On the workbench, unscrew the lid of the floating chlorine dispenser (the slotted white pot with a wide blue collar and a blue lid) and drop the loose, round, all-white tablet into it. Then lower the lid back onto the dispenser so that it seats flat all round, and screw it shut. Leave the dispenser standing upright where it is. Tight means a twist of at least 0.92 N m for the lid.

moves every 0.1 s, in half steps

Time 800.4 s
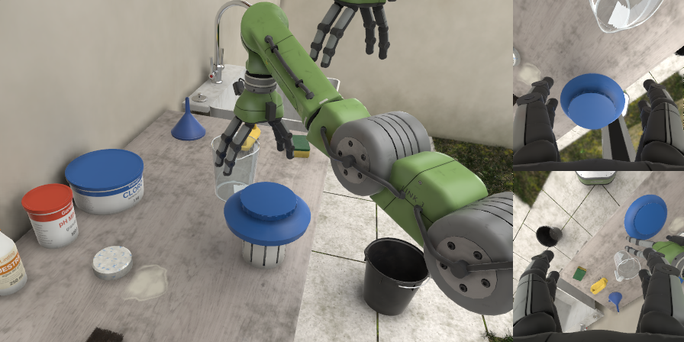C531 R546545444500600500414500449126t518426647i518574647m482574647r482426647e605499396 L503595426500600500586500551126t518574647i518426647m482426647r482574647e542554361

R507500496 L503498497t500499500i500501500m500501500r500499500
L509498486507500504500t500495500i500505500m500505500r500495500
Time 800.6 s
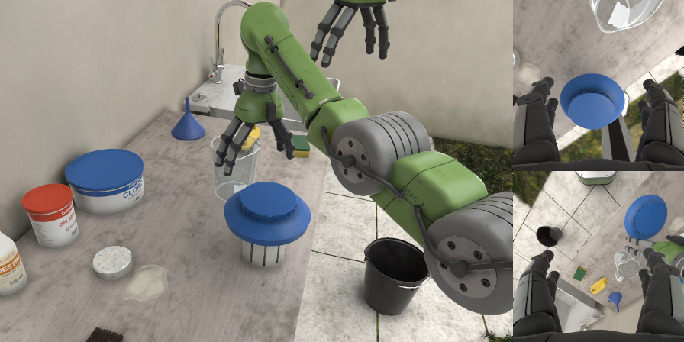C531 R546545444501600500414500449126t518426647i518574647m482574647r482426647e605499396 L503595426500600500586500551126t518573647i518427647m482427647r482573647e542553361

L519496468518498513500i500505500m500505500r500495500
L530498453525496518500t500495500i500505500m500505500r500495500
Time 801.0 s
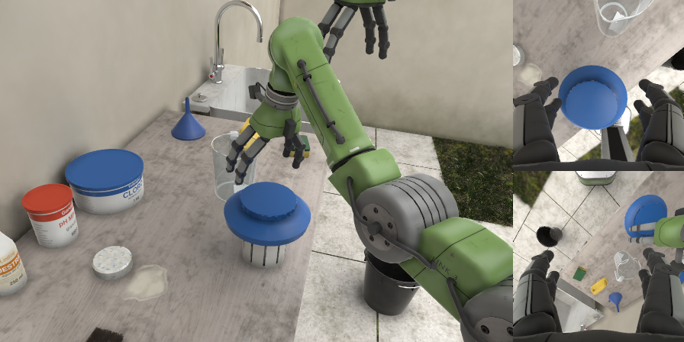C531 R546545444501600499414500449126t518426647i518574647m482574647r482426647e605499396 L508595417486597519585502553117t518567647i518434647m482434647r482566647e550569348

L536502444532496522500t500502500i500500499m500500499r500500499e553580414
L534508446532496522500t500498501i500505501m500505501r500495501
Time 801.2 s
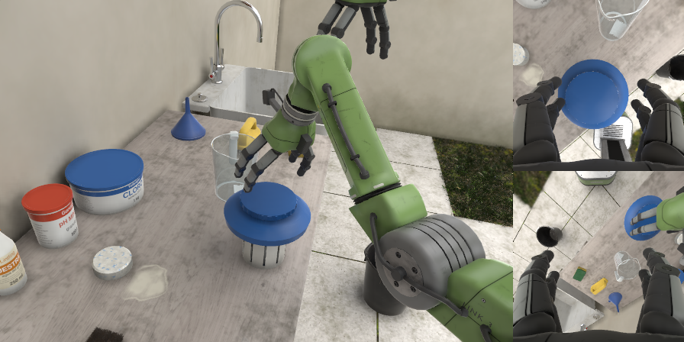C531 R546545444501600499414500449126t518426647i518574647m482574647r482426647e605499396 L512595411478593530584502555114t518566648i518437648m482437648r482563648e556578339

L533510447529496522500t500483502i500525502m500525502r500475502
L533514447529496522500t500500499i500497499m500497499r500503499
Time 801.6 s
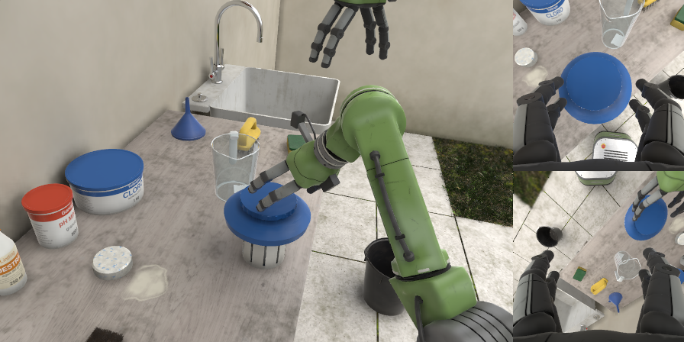C531 R546545444501600499414500449126t518426647i518574647m482574647r482426647e605500396 L518598401462578549582503557111t518565647i518438648m482438648r482562648e568595319

L531524449532496522500
L530530453532496522500
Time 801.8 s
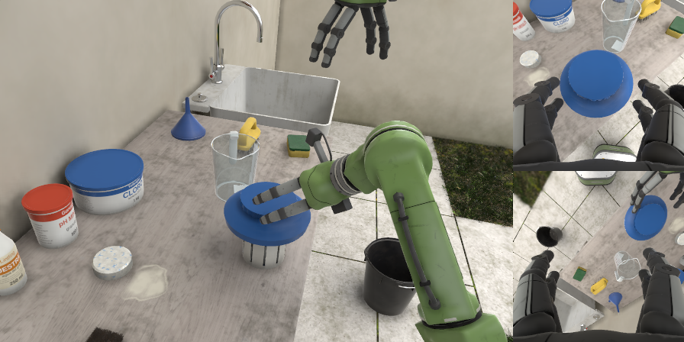C531 R546545444501600499414500449126t518426647i518574647m482574647r482426647e605500396 L520600397457571555581503558115t518566647i518435647m482435647r482565647e574602308

L527536458530496523500
L525542463530496523500
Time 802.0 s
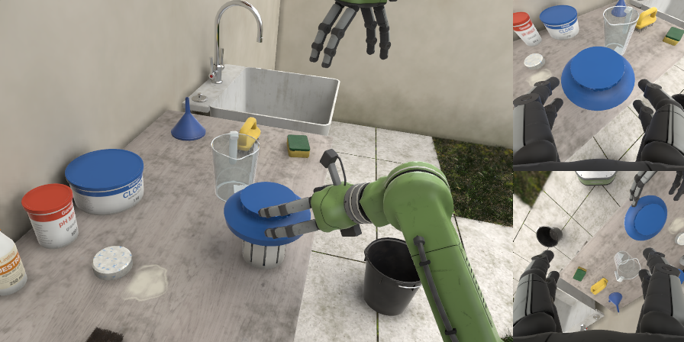C531 R546545444501600500414500449126t518426647i518574647m482574647r482426647e605500396 L522603393451561562580504560116t518566647i518434647m482434647r482566647e581607295

L524548467532496522500
L521554472533496524500
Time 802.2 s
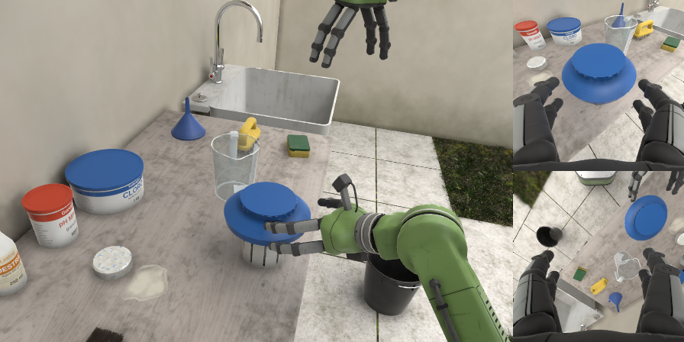C531 R546545444501600499414500449126t518426647i518574647m482574647r482426647e605500396 L525609389444546569578503562116t518566647i518434647m482434647r482566647e586609282

L516558479533496524500
L512560486533496524500
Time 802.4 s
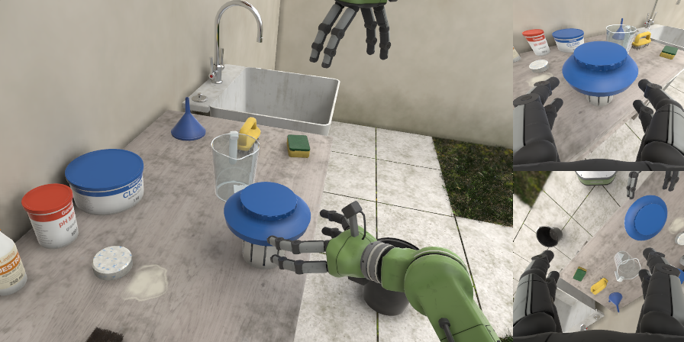C531 R546545444501600500414500449126t518426647i518574647m482574647r482426647e604500396 L526613387440536571577502563116t518566647i518434647m482434647r482566647e589609272

L510560493532496522500
L510558499529498522500
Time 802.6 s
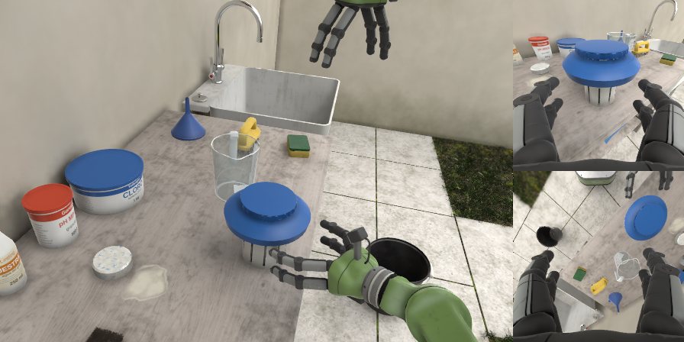C531 R546545444500600500414500449126t518426647i518574647m482574647r482426647e604500396 L527619386437523574576501565116t518566647i518434647m482434647r482566647e589610266

L507552504526500519500
L505546506521500513500
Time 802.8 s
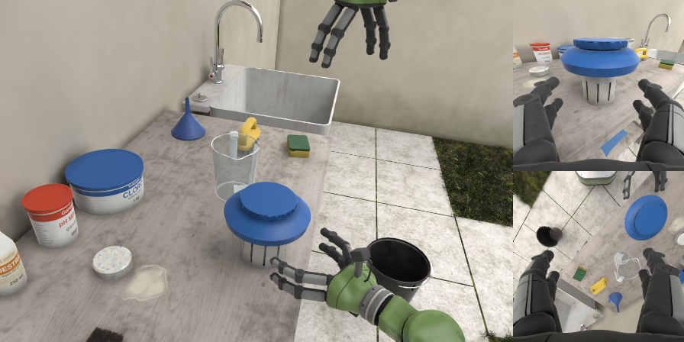C531 R546545444501600500414500449126t518426647i518574647m482574647r482426647e604500396 L527626387435509576576501565116t518566647i518434647m482434647r482566647e589611265

L504526504513500507500
hold
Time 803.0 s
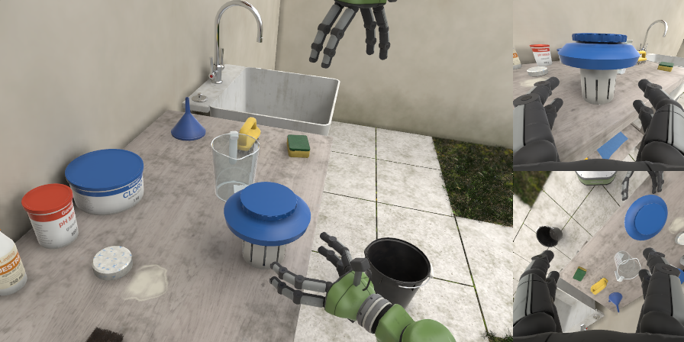C531 R546545444501600500414500449126t518426647i518574647m482574647r482426647e604500396 L527628387435505576576500565116t518566647i518434647m482434647r482566647e588612266

hold
L503498497
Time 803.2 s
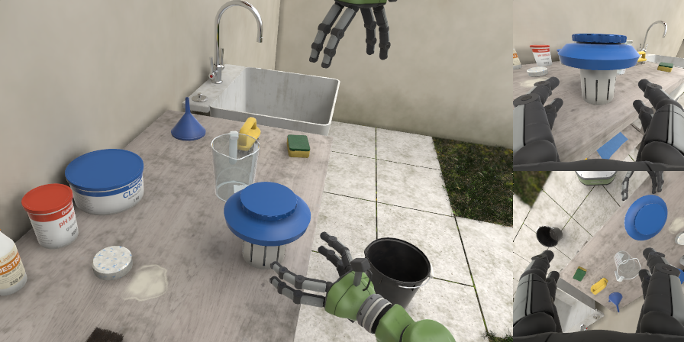C531 R546545444501600500414500449126t518426647i518574647m482574647r482426647e604500396 L527628387435505576576500565116t518566647i518434647m482434647r482566647e588612266

hold
hold
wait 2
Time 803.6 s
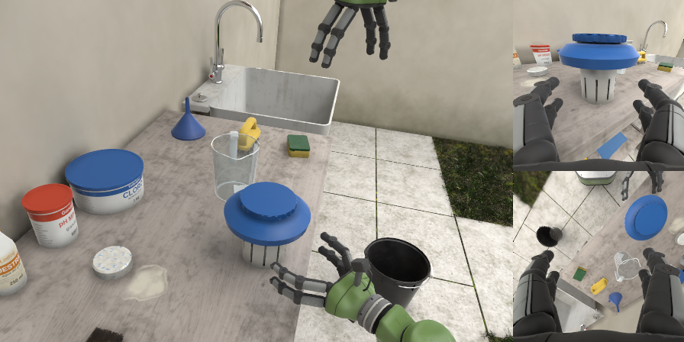C531 R546545444501600500414500449126t518426647i518574647m482574647r482426647e604500396 L527628387435505576576500565116t518566647i518434647m482434647r482566647e588612266

hold
L504496499
hold
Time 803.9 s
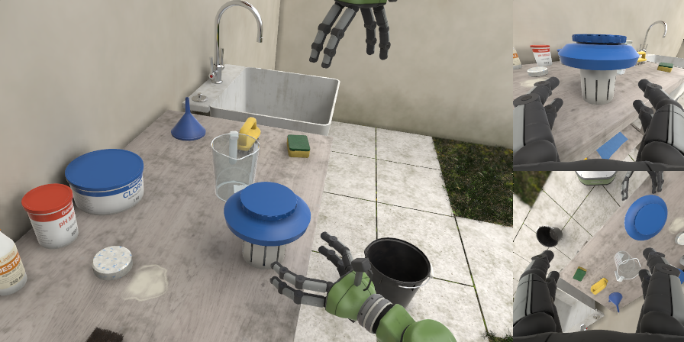C531 R546545444501600500414500449126t518426647i518574647m482574647r482426647e604500396 L528628387435505576576500565116t518566647i518434647m482434647r482566647e588612266

hold
hold
L477502530t500494500i500504500m500504500r500496500
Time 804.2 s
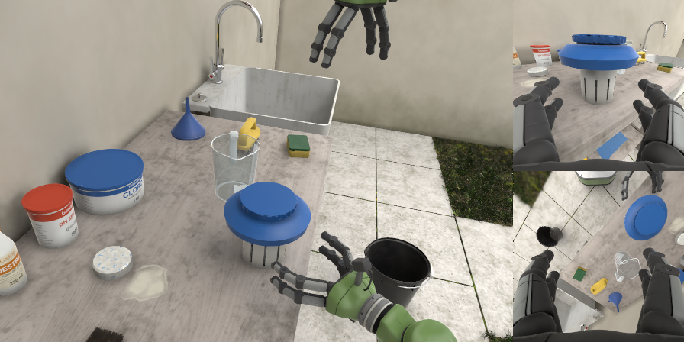C531 R546545444500600500414500449126t518426647i518574647m482574647r482426647e604500396 L528628387435505576576500565116t518566647i518434647m482434647r482566647e588612266

L450506561
L438506575t500495500i500504500m500504500r500496500
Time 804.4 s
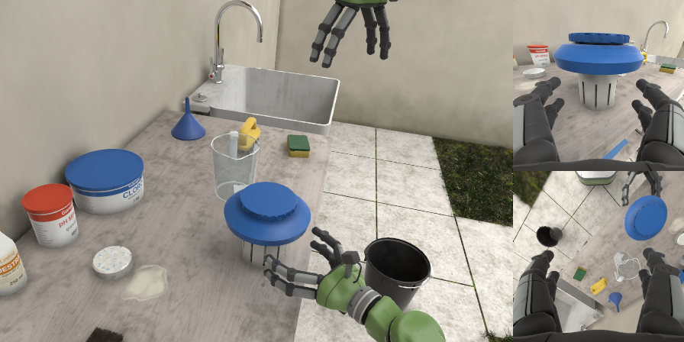C531 R546545444500600500414500449126t518426647i518574647m482574647r482426647e604500396 L523628393435505576576500565109t518562647i518437647m482437647r482563647e588614273

L443504571t500498500i500504500m500504500r500496500
L456500555i500504500m500504500r500496500
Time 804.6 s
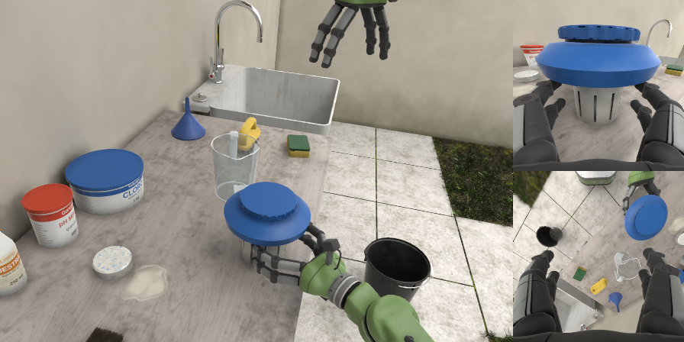C531 R546545444500600500414500449126t518426647i518574647m482574647r482426647e604500396 L516629401435505576576500565105t518560647i518439647m482439647r482561647e586617282

L471500536t500498500i500504500m500504500r500496500
L487498515t500497500i500504500m500504500r500496500
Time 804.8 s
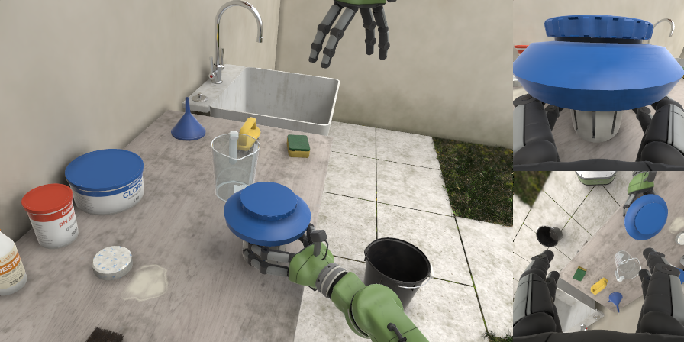C531 R546545444501600499414500449126t518426647i518574647m482574647r482426647e604500396 L512629405435505576576500565102t518559647i518442647m482442647r482558647e584617287

L497498503t500497500i500504500m500504500r500496500
Lt500497500i500504500m500504500r500496500
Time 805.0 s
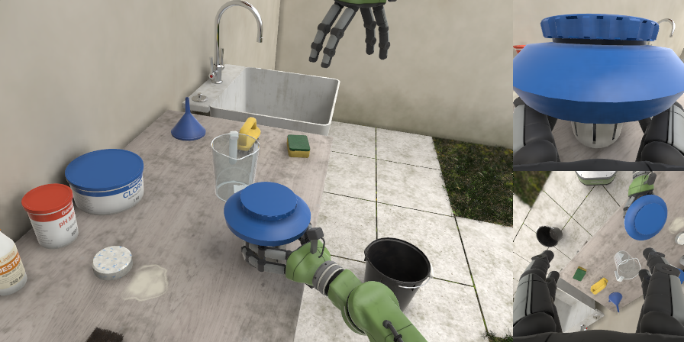C531 R546545444501600500414500449126t518426647i518574647m482574647r482426647e604500396 L512629406435505576576500565097t518557647i518444647m482444647r482556647e584617288

Lt500497500i500504500m500504500r500496500
Lt500497500i500505500m500505500r500495500
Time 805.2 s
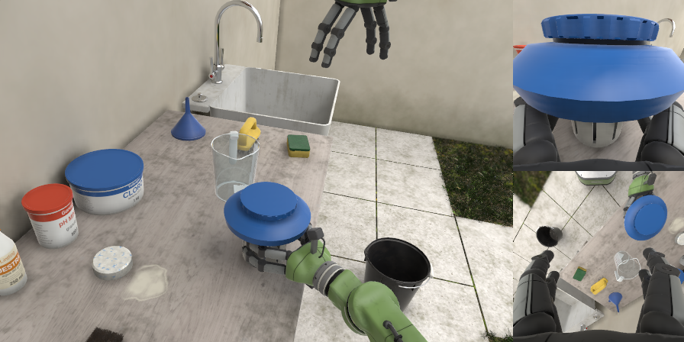C531 R546545444500600500414500449126t518426647i518574647m482574647r482426647e604500396 L512629406435505576576500565093t518555647i518446647m482446647r482554647e584617288

Lt500497500i500505500m500505500r500495500
Lt500497500i500499500m500499500r500501500
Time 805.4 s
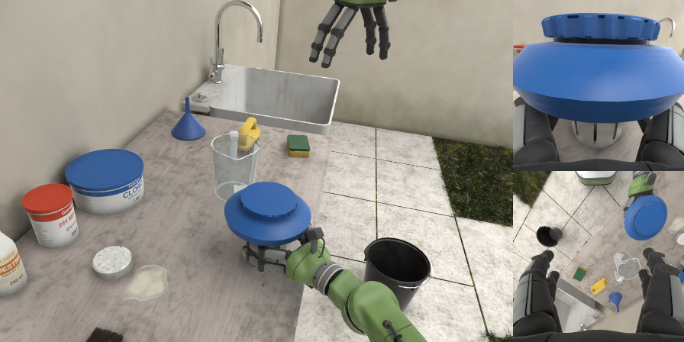C531 R546545444501600500414500449126t518426647i518574647m482574647r482426647e604500396 L512629406435505576576500565091t518554647i518447647m482447647r482553647e584617288

Lt500500501i500502500m500502500r500498500
Lt500483500i500527499m500527499r500473499
Lt500466495i500551489m500551489r500449489
Re497510503 Lt500454489i500564477m500564477r500435477
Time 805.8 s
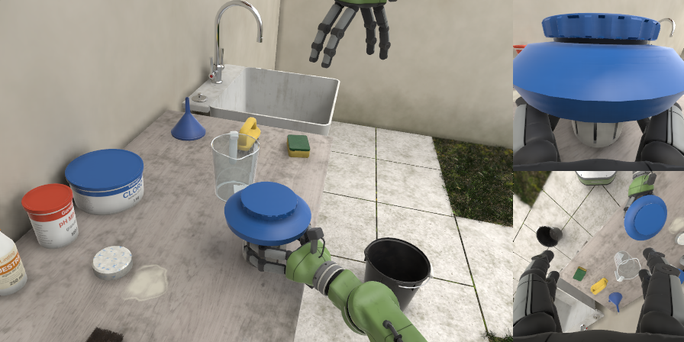C531 R546545444501600500414500449126t518426647i518574647m482574647r482426647e604500396 L512629406435505576576500565086t518551647i518449647m482449647r482551647e584617288

R504502496
R493520481500498500500 Li500564477m500564477r500437478
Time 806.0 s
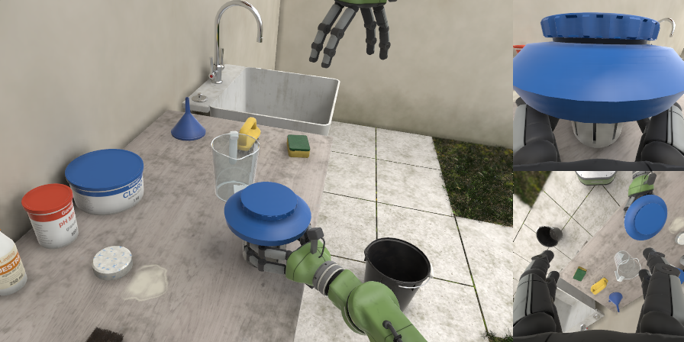C531 R546545444501600500414500449126t518426647i518574647m482574647r482426647e604501396 L512629406435505576576500565085t518550647i518449647m482449647r482550646e584618288

R478542460500496500500
R470558445501494501500e495466466
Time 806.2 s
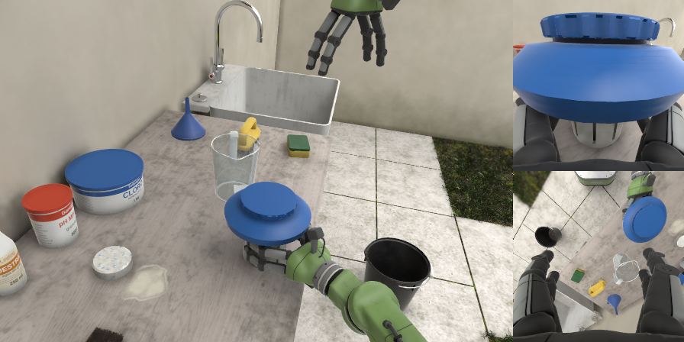C531 R544550440501600499415500448126t518426647i518574647m482574647r482426647e604498394 L512629406435505576576500565085t518550647i518449647m482449647r482550646e584618288

R464566438501492501500e490476466
R459572434501492501500e484494468
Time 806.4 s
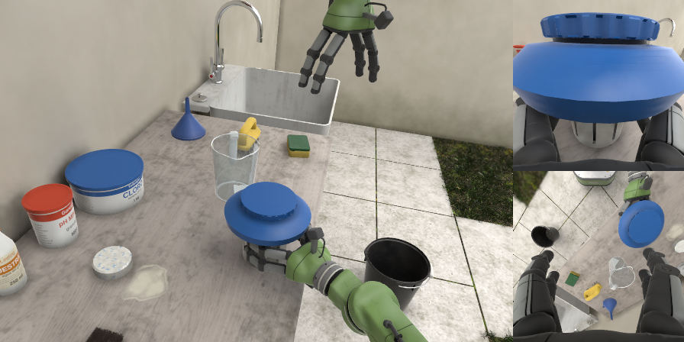C531 R540556434501600500416500445126t518426647i518574647m482574647r482426647e603495390 L512629406435505576576500565085t518550647i518449647m482449647r482550646e584617288

R458578432501492501500e464712479
R459578434501492504500e471718472
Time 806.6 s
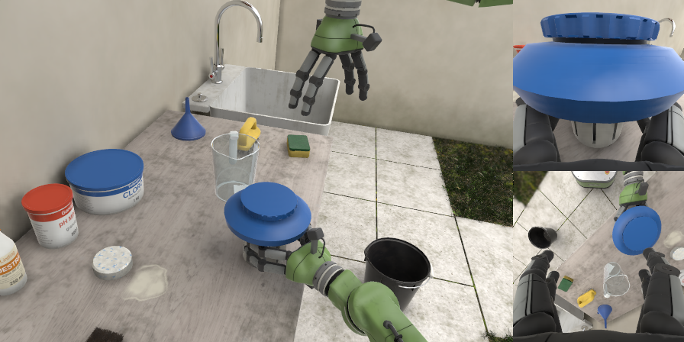C531 R536563429503600499417502444126t518426647i518574647m482574647r482426647e600498388 L511629406435505576576500565085t518550647i518449647m482449647r482550646e584617288

R451592419503490506500e470728462
R439628389501490510500e473718445 L504494499
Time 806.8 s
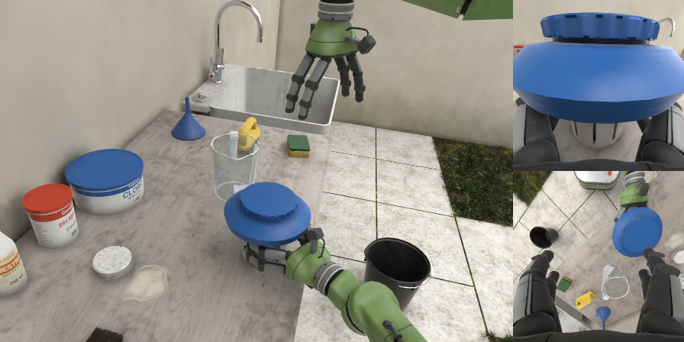C531 R535564429505600499419504442126t518426647i518574647m482574647r482426647e598505389 L512629406435505576576500565085t518550647i518449647m482449647r482550646e584617288

R425646365501488513500 L509482495
R408678336503486511500e466728417 L519474488e503498486
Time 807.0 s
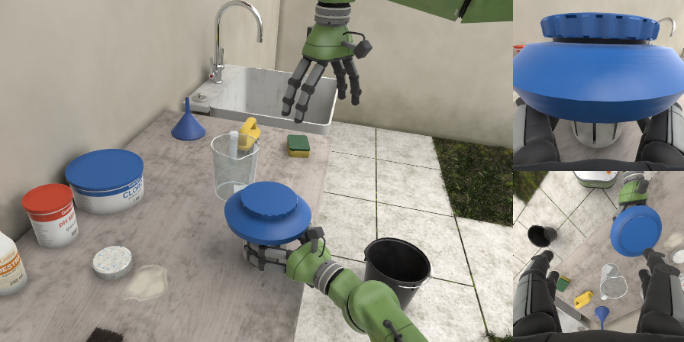C531 R529573421503600499421502439126t518426647i518574647m482574647r482426647e595507385 L512628406435505576576500565085t518550647i518449647m482449647r482550646e584618287

R443624381504490507500e458542449 L530484474
R461552438505494511500e474518472 L538494470
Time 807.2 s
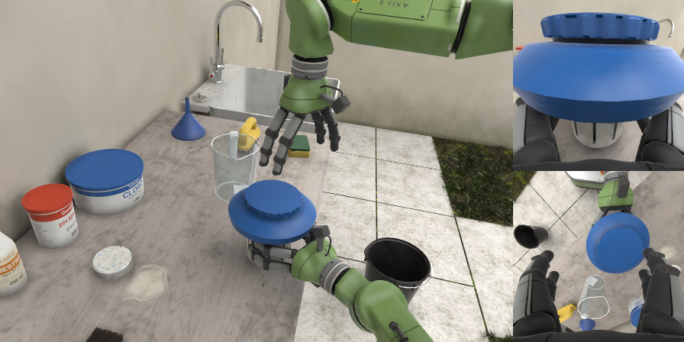C531 R524583412503600499422502438126t518426647i518574647m482574647r482426647e591511379 L514627404435506576576500565085t518550647i518449647m482449647r482550646e585616284

R483564447e477526478 L533512483
R492528477503498509500e513676482 L517516498e500508494
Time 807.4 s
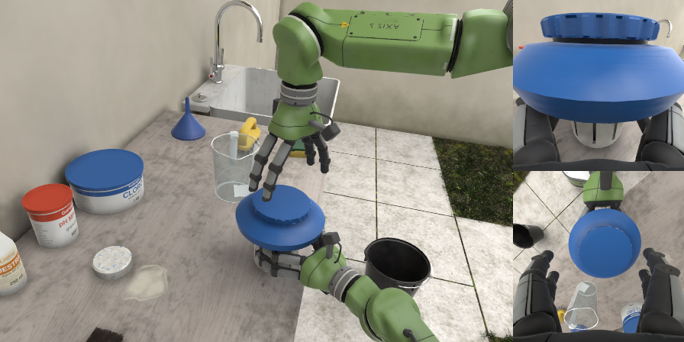C531 R519591404503600500424502436126t518426647i518574647m482574647r482426647e589514376 L518627401435506576576500565085t518550647i518449647m482449647r482550646e585615281

R500520489e495510494 L508510503
Re519672488 L501502501
